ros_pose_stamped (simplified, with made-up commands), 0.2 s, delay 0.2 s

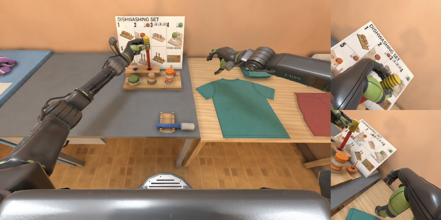R 639 -245 1001, 40 17 -90, 83 35 43, 67, tips 15 6 124, 24 88 126, 6 87 125, -10 40 66, -21 39 60. L 764 103 1049, 48 -88 1, -88 -48 1, 25, tips 14 -26 124, 23 -66 126, 6 -66 125, -10 -43 56, -22 -41 51. Base. Head 0 54. Camera 97 -1 1373, 58 0 -82, 0 -100 0
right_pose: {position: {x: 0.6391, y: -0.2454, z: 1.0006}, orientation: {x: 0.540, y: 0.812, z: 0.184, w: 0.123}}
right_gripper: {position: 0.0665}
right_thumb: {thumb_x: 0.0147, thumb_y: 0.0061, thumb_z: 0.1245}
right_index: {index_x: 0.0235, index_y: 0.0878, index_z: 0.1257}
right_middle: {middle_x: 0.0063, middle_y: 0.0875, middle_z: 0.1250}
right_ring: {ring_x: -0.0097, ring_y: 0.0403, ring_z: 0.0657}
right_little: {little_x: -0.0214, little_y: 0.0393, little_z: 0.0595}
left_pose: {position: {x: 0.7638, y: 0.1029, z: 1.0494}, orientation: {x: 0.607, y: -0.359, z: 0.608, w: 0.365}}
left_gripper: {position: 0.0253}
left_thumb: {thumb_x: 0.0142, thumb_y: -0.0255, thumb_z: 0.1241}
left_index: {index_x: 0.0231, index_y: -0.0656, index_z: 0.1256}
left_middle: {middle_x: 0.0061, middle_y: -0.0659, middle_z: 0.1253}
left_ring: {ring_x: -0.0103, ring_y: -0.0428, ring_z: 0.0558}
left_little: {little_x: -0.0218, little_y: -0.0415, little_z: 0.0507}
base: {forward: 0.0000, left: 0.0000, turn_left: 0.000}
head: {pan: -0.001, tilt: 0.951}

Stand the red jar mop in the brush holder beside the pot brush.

right_pose: {position: {x: 0.6390, y: -0.2453, z: 1.0007}, orientation: {x: 0.540, y: 0.812, z: 0.184, w: 0.123}}
right_thumb: {thumb_x: 0.0147, thumb_y: 0.0062, thumb_z: 0.1245}
right_index: {index_x: 0.0240, index_y: 0.0883, index_z: 0.1256}
right_middle: {middle_x: 0.0062, middle_y: 0.0885, middle_z: 0.1250}
right_ring: {ring_x: -0.0097, ring_y: 0.0404, ring_z: 0.0652}
right_little: {little_x: -0.0213, little_y: 0.0396, little_z: 0.0593}
left_pose: {position: {x: 0.7629, y: 0.1032, z: 1.0467}, orientation: {x: 0.605, y: -0.358, z: 0.609, w: 0.365}}
left_gripper: {position: 0.0104}
left_thumb: {thumb_x: 0.0171, thumb_y: -0.0505, thumb_z: 0.1161}
left_index: {index_x: 0.0215, index_y: -0.0514, index_z: 0.1213}
left_middle: {middle_x: 0.0061, middle_y: -0.0536, middle_z: 0.1210}
left_ring: {ring_x: -0.0104, ring_y: -0.0431, ring_z: 0.0554}
left_little: {little_x: -0.0214, little_y: -0.0415, little_z: 0.0507}
head: {pan: 0.001, tilt: 0.950}
